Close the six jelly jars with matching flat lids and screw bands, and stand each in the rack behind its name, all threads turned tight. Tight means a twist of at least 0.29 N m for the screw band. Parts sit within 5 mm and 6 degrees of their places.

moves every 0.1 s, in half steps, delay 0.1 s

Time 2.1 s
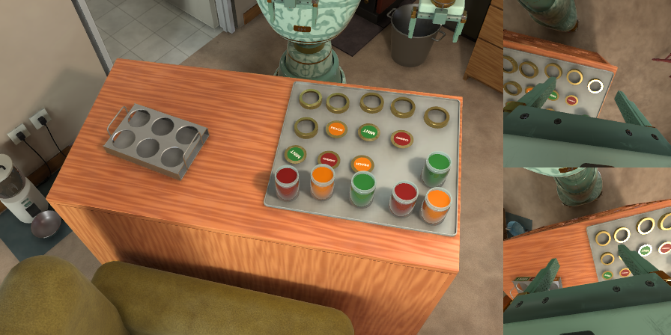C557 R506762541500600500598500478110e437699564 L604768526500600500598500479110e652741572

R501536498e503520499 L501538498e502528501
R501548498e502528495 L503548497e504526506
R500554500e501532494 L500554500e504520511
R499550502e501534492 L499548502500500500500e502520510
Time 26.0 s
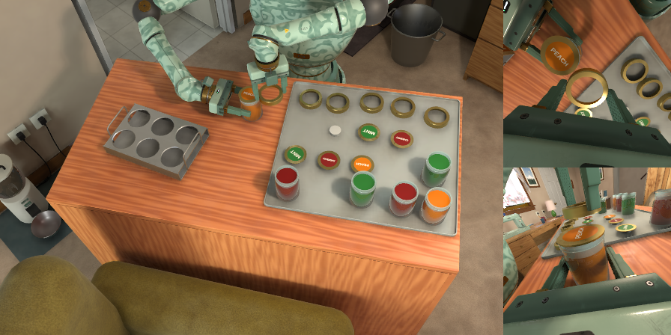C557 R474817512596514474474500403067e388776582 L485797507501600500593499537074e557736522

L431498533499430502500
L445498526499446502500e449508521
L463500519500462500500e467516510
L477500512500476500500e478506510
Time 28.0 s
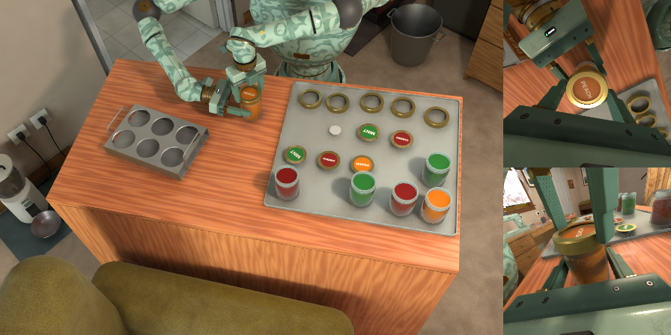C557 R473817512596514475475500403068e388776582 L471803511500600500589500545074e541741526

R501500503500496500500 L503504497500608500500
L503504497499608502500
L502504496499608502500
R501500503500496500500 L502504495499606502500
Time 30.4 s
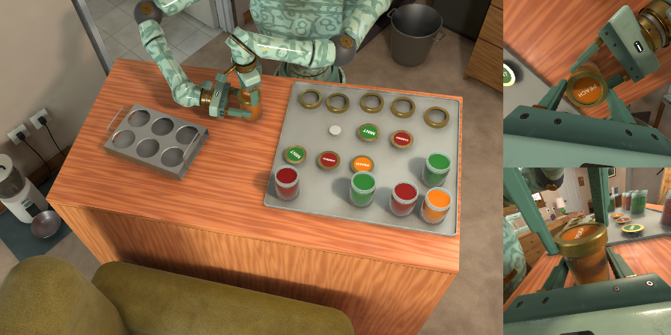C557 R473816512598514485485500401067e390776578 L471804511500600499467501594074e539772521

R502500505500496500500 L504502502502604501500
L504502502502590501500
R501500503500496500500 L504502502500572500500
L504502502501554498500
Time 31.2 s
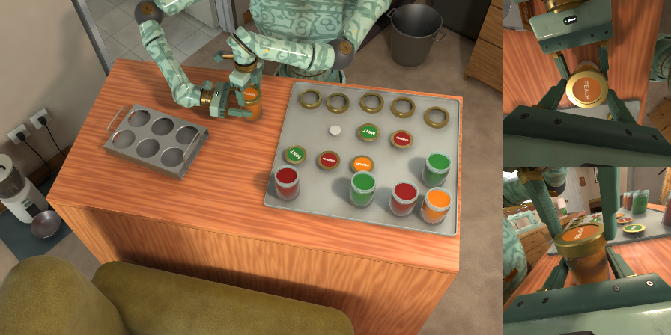C557 R474816512598513486485500401067e390776578 L471804511500600499556501583074e538776522

R501500503499496502526 L502502501501504498518
hold
L502502501
hold
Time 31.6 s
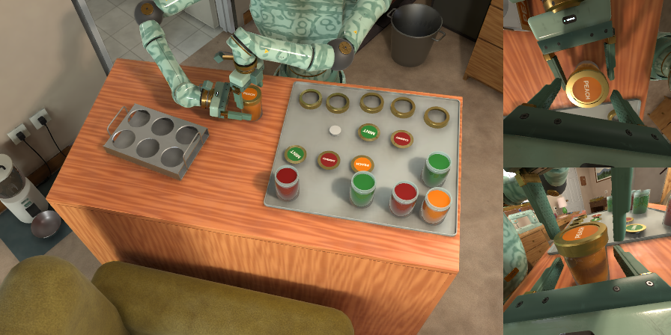C557 R474817512598514487486500401093e390776577 L471805511500600500557500582092e538776522

L501496503
L500482500
L503468497499498502500
L514466482498480505500
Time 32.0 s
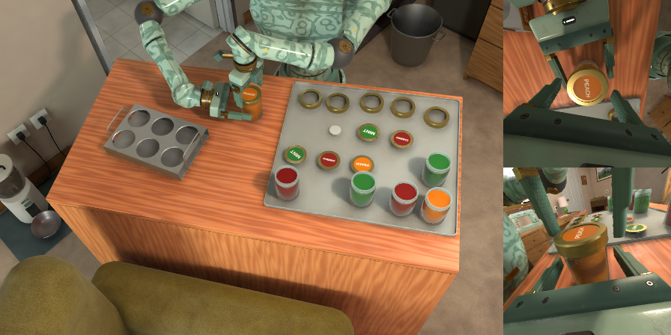C557 R474817512598514487487500401093e391775577 L471802511500600500557500582092e538775522

L530470463493456510497
L546482441491434516500
R502498501501498503500 L558494429491420520500
R502494501503498519500 L563500421492412523500
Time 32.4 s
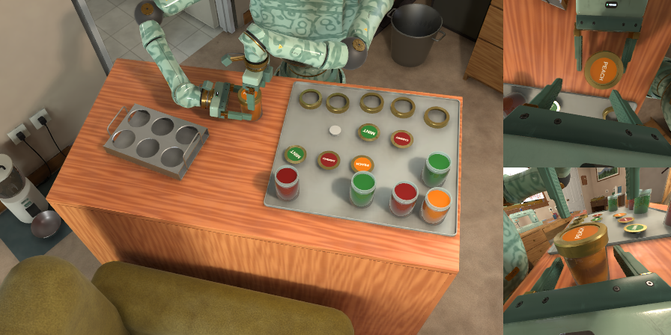C557 R474817512598514487487500401093e391775577 L479797501492599493522509597089e546772517

R502490501505496537500 L563504421492410523497
R501484503507498562500 L566508420493408525500
R499482502512506582500e527368488 L565516422492412527500
R498478499515520585500e541366492 L564526424492418529500
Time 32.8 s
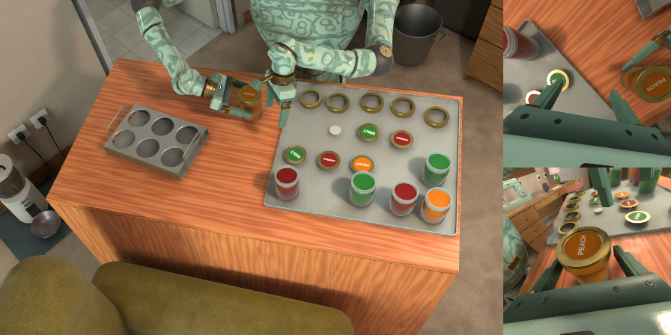C557 R474814512587548491489500401093e392762575 L493799484482596478453511588086e564775513

R496480498514532576500e559368489 L556538433494426528500
R495484498512532556500e559396489 L542548451497446521500
R496490498510526533500e548434491 L526552470496466514497
R498498499504516515500e526468496 L513548486498482505500
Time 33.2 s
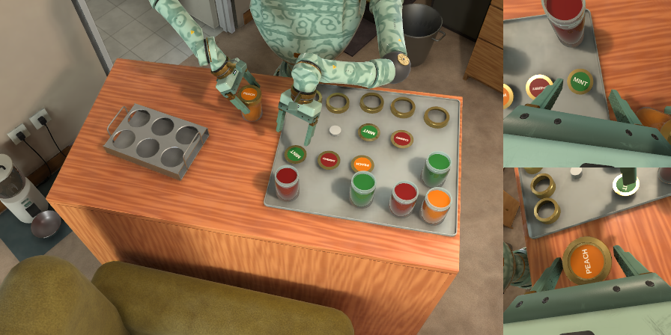C557 R473811512551584483469500405093e402735573 L504808471478591465417501555086e577784513

R500498500 L504534495499494502500
R501498503 L500516500
hold
hold
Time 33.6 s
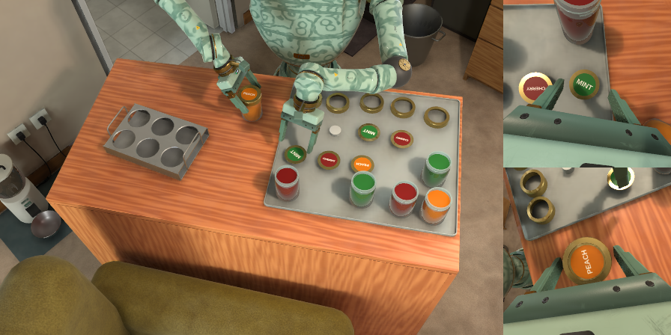C557 R473811512547586482464499407093e406731573 L504814469478591464414500551083e580789514

hold
hold
L501498503
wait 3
L502518495
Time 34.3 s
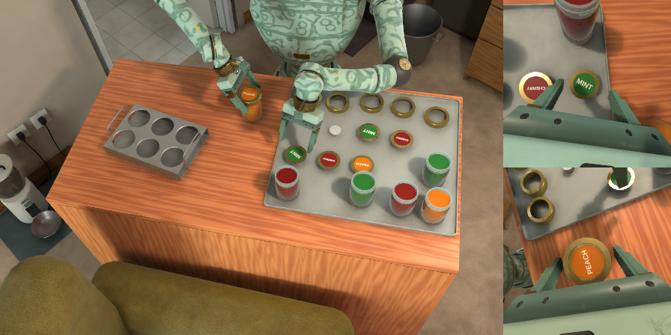C557 R473811512547586482464500407093e406731573 L505814469478591464414500551083e580789514

R500498500502500501500e494508499 L503536488
Re492512499 L502542490
R499500497 L501538494
L499524497
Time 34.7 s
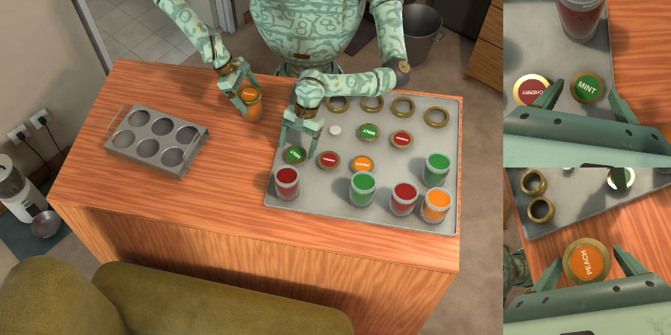C557 R473811511546587482464500407093e405733573 L505820467478591464414500551083e580793515

R502498501500500500470 L500510500500500500477
R501498503
hold
hold
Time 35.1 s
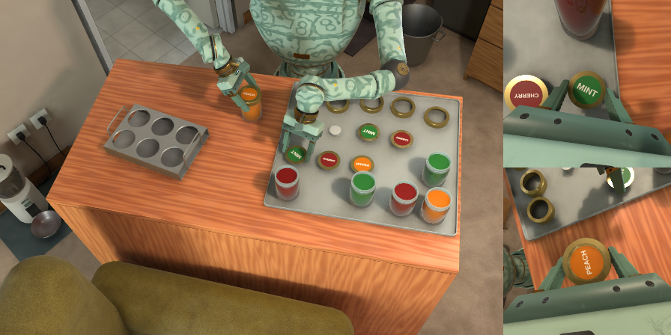C557 R473811511546587482464500407074e405733572 L505824467478591464414500551066e580795516

R500496500e496506500 L500496500498500499493
R500486500e489510504 L502482501498500499504
R499472502e486506511 L507464499500498500500
R501460503 L524448491500494500500
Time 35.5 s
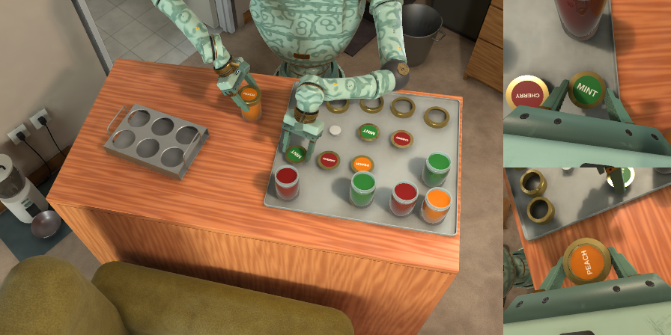C557 R472810511546587483464501407074e404734573 L505822467479590463414500551066e580794515

R501458503498500499500 L544438480500490500500
R500472500 L566438470500486500500
L582444462500482500500
L592452455500480500500
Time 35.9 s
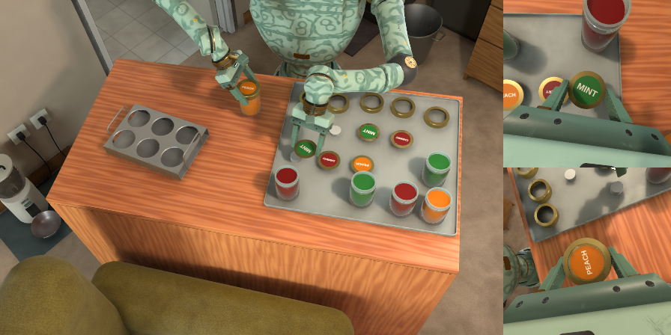C557 R472803511547587482464500407074e403733575 L514810463481590462411500545066e584787514

L597458453501478498500
R501496503 L602462453501476498500
L599466454500478500500
L589472461500480500500
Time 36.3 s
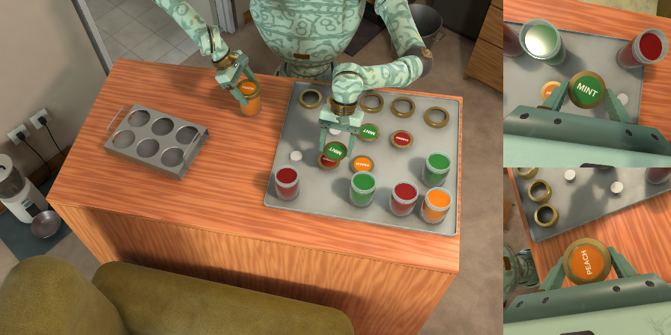C557 R472803511547587482464500407074e403733575 L535801452488591460404500529066e594781514

L570476470498484499500
L548482480498488499500
L530488487
L516494494500498500500
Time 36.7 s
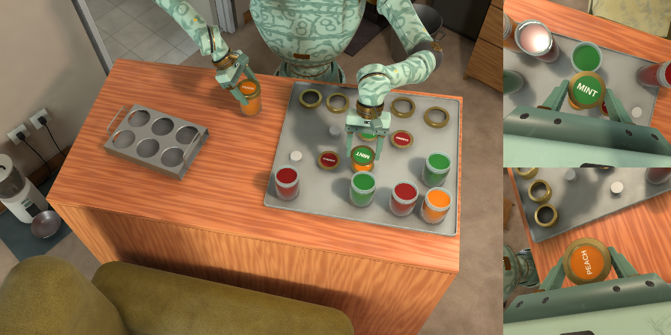C557 R472803511547587482464500407074e403733575 L550796445492591458402500517066e599777515

L504496500500498500500
hold
hold
hold
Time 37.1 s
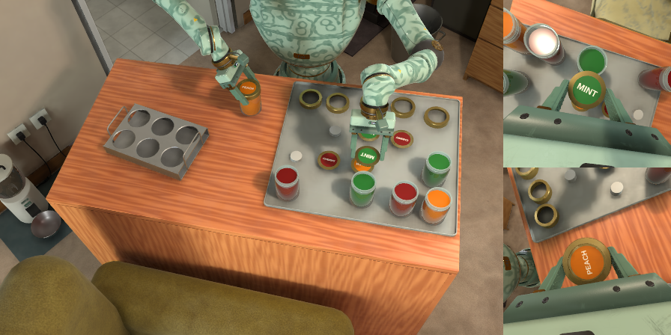C557 R472803511547587482464500407074e403733575 L552795444493591458401500516066e600777515

hold
R493484501500504500500e492502508 L498506484
R483470499500512500500e486504516 L494512464
R461468494500528500500e478502530 L490514454
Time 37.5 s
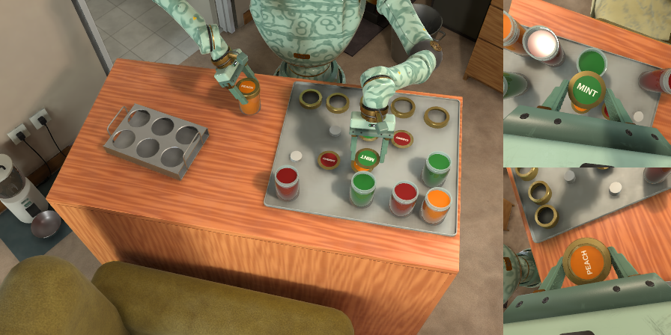C557 R471801511546587481462500408074e402733576 L552796441493591459401499516066e599777515

R439474489500544500500e469508541 L489516451499500497500
R415480484498560499500e458522549 L492514459
R394486482498574499500e453538551 L493514471498500499500
R376492478501586498500e459538548 L495512481
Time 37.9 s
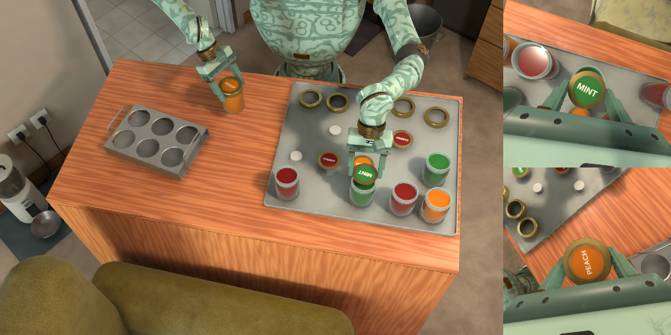C557 R456797508536587465430500428074e396736584 L550799432494591459401500516066e589776513

R368498472501594498500e474526534 L499510488
R373500457500600500500e491516505 L502506495
R382500441500602500500e510504472 L501502498500500500512
R399500422500602500500e536482439
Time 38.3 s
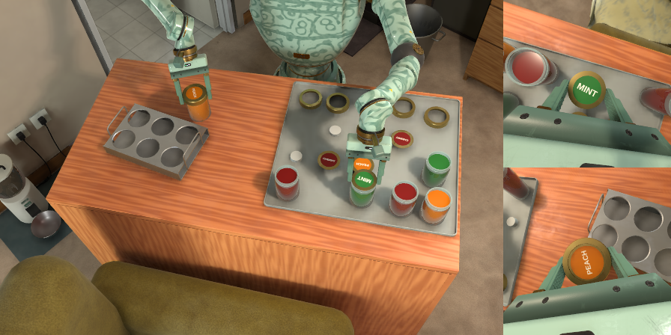C557 R428797500504587451400500492074e390742591 L549801429494591458401500516066e586775512

R416498408499600502500
R440498403499590502500
R458498407499578502500
R475496419499560502500
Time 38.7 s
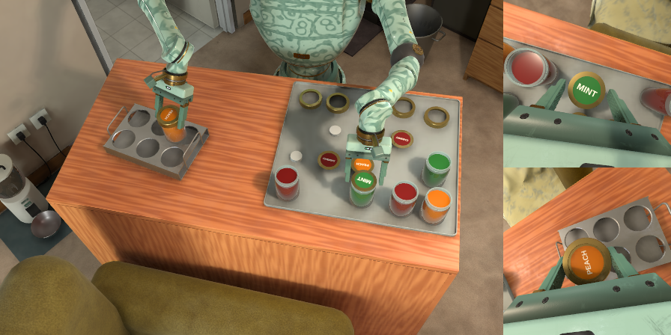C557 R411798480471587460419500559074e401739573 L549801429494591458401500516078e585775512

R487496435499544502500 L501498503
R496496455497530501500
R500496470497520501500
R503496484500510500500
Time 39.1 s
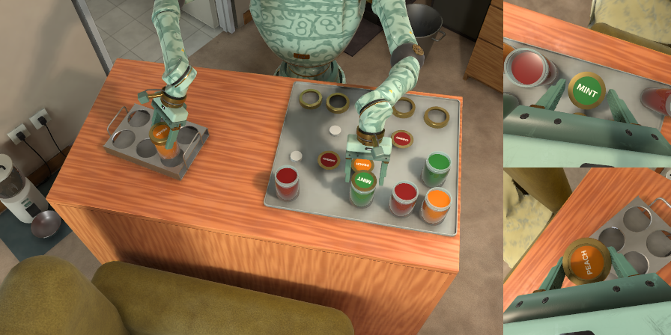C557 R408798467460587471442500581074e417743556 L549801429494591458401500516078e585775512

hold
hold
R501494503
hold
hold
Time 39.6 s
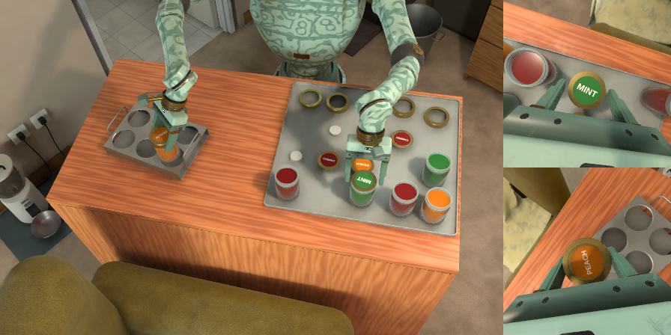C557 R408798465459587472444500583074e421744553 L549801429494591458401500516078e585775512

hold
R510502502499500502500 L501510503
R516512503 L502526501
R513520501 L504542502
R505526502 L502550501
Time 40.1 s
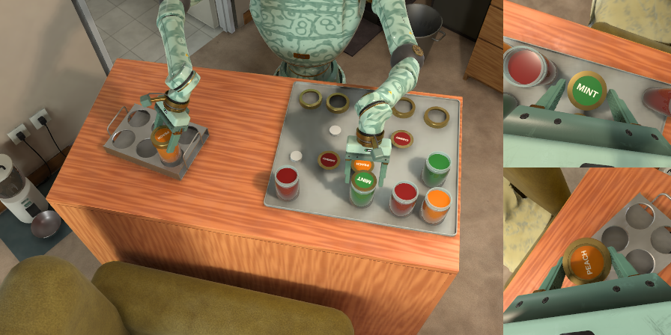C557 R410800465458586472444500583074e421744552 L549804429494591458401500516078e586777512

R501530503 L502544501
R499534502 L501536503
R501528503 L501522503
R503516503
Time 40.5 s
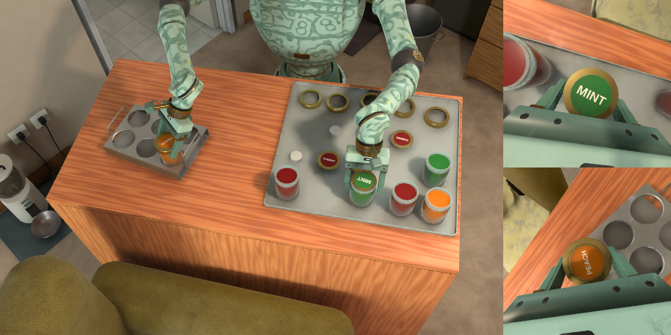C557 R410807465458586472444500583074e420748552 L549814429494591459401500516078e587782513

R503506503 L501498503
R501498503
hold
L501500503500500500479
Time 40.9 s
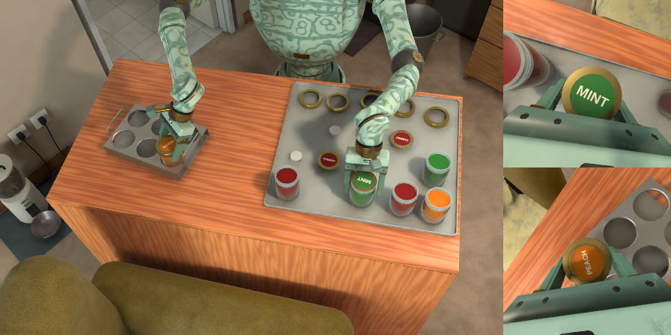C557 R410810465458586472444500583074e420749551 L550815429494591458401500516078e587783513

L501498503
hold
hold
L502496501
L502484501
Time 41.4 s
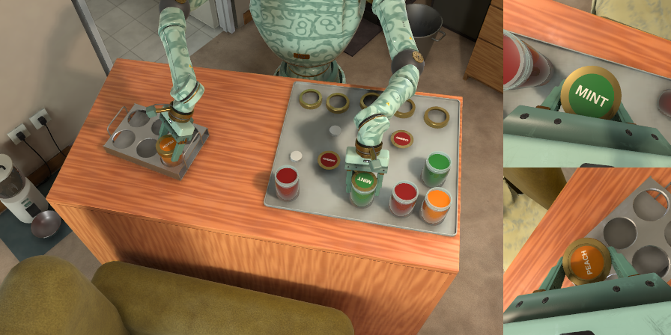C557 R410810465458587472444500583074e420749551 L549815429493591458401500516067e587783513

L502470501
L499458502
L498456504
L498472504
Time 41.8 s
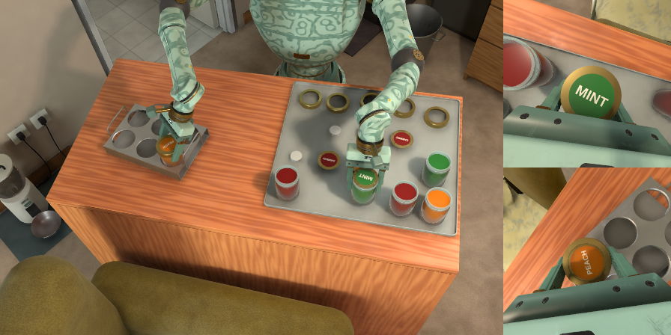C557 R410810465458587472444500583074e420749551 L550810429494591459401500516067e586781513

hold
L501496503
hold
L501494503
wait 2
L500492504
hold
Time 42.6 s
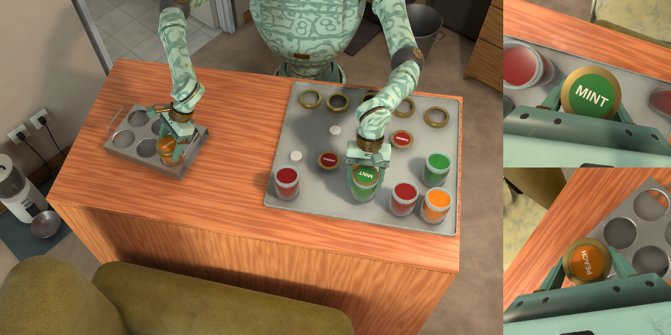C557 R410810465458587472444500583074e420749551 L550808429494591459401500516067e586779513

L501494503
hold
hold
R499498502498500499510 L490494513497502501500
L477494527497506501500
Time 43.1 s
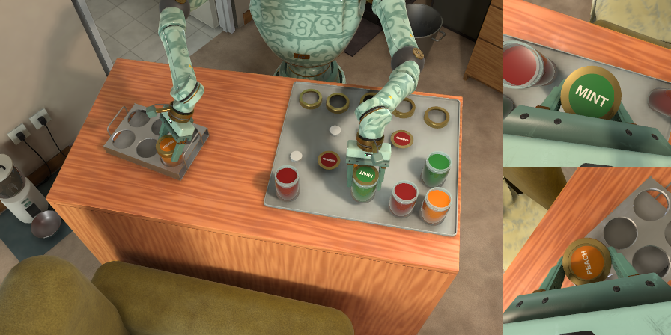C557 R410810465458587472444500583074e420749551 L550808429494591459401500516067e586779513

L462492542500508500500
L447490555500512500500
L432490570500516500500
R501498503 L422490583499518502500
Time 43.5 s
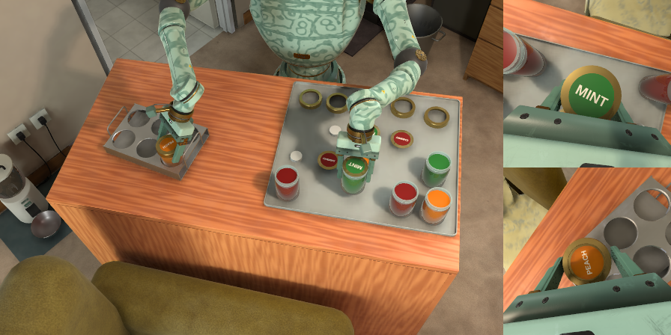C557 R410810465459587472444500583084e420749552 L542807437491590458402501522067e589782514

L414490591499520502500
R501496503 L410492596502520501500
R501480503 L408490595502522501500
R501462503500496500500 L410488594500522500500
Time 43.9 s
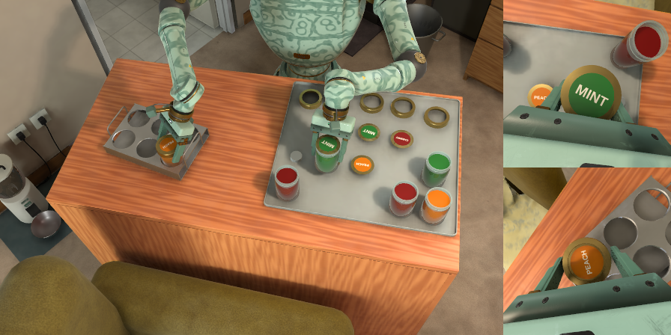C557 R410810465459586472444500583084e420749552 L524807456485590460407500536067e589785514

R509446510499480502500 L411488596500520500500
R515440520498458504500 L409490597502520501500
R524458530497430503500 L409490597501522503500
R535482540495408502503 L409490597499522502500
